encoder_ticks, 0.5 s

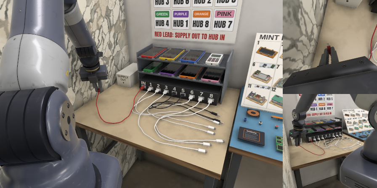R joints -9 50 86 -1 27 3, 596 79 77, 30 3 -95, 12 -99 0, 10. Torso joints 520. Base. Camera -161 -204 471, 87 10 -49, 7 -100 -7
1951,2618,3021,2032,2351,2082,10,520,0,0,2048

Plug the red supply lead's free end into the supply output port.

1989,2737,2807,1938,2462,2348,0,520,0,0,2048
